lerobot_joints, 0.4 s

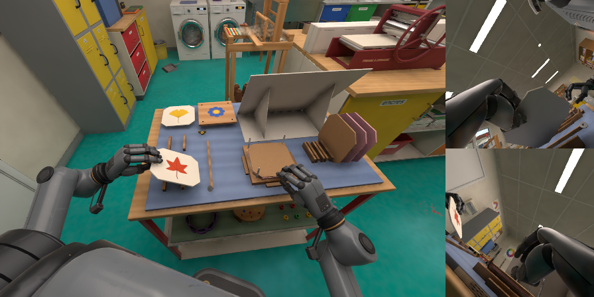R joints -24 20 -17 116 -51 35 64, 441 -69 78, 63 67 -40, 23 33 91, 17, tips 17 30 123, 25 63 125, 6 63 124, -14 63 121. L joints -32 22 37 122 141 -74 -82, 362 308 114, 59 -73 -34, -18 29 -94, 0, tips 17 -39 123, 24 -56 125, 6 -53 125, -13 -51 122. Torso joints 565. Base. Head 17 48. Camera 124 24 519, 64 20 -74, 30 -95 0
{"right_j1.pos": -23.7, "right_j2.pos": 20.1, "right_j3.pos": -17.0, "right_j4.pos": 116.4, "right_j5.pos": -51.3, "right_j6.pos": 35.3, "right_j7.pos": 63.8, "right_grip.pos": 17, "right_thumb_x.pos": 16.7, "right_thumb_y.pos": 30.1, "right_thumb_z.pos": 123.3, "right_index_x.pos": 25.0, "right_index_y.pos": 63.5, "right_index_z.pos": 124.9, "right_middle_x.pos": 5.6, "right_middle_y.pos": 63.1, "right_middle_z.pos": 124.2, "right_ring_x.pos": -14.0, "right_ring_y.pos": 63.3, "right_ring_z.pos": 120.8, "left_j1.pos": -32.3, "left_j2.pos": 21.7, "left_j3.pos": 37.0, "left_j4.pos": 122.0, "left_j5.pos": 141.5, "left_j6.pos": -74.2, "left_j7.pos": -81.6, "left_grip.pos": 0, "left_thumb_x.pos": 17.1, "left_thumb_y.pos": -38.6, "left_thumb_z.pos": 123.4, "left_index_x.pos": 24.2, "left_index_y.pos": -55.5, "left_index_z.pos": 124.7, "left_middle_x.pos": 5.6, "left_middle_y.pos": -53.0, "left_middle_z.pos": 125.0, "left_ring_x.pos": -12.9, "left_ring_y.pos": -51.2, "left_ring_z.pos": 121.8, "t1.pos": 565.4, "forward.pos": 0.0, "left.pos": 0.0, "turn_left.pos": 0.0, "pan.pos": 17.4, "tilt.pos": 48.1}

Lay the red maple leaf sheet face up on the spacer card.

{"right_j1.pos": -22.4, "right_j2.pos": 27.8, "right_j3.pos": -7.5, "right_j4.pos": 116.4, "right_j5.pos": -49.1, "right_j6.pos": 46.9, "right_j7.pos": 59.6, "right_grip.pos": 17, "right_thumb_x.pos": 16.7, "right_thumb_y.pos": 30.3, "right_thumb_z.pos": 123.3, "right_index_x.pos": 24.8, "right_index_y.pos": 63.2, "right_index_z.pos": 124.9, "right_middle_x.pos": 5.6, "right_middle_y.pos": 63.9, "right_middle_z.pos": 124.2, "right_ring_x.pos": -14.2, "right_ring_y.pos": 63.0, "right_ring_z.pos": 120.8, "left_j1.pos": -22.5, "left_j2.pos": 20.1, "left_j3.pos": 28.2, "left_j4.pos": 123.8, "left_j5.pos": 137.7, "left_j6.pos": -65.4, "left_j7.pos": -82.6, "left_grip.pos": 0, "left_thumb_x.pos": 21.9, "left_thumb_y.pos": -75.5, "left_thumb_z.pos": 103.5, "left_index_x.pos": 22.2, "left_index_y.pos": -34.5, "left_index_z.pos": 114.3, "left_middle_x.pos": 5.6, "left_middle_y.pos": -41.6, "left_middle_z.pos": 118.4, "left_ring_x.pos": -12.4, "left_ring_y.pos": -44.8, "left_ring_z.pos": 118.8, "t1.pos": 565.5, "forward.pos": 0.0, "left.pos": 0.0, "turn_left.pos": 0.0, "pan.pos": 17.4, "tilt.pos": 48.1}
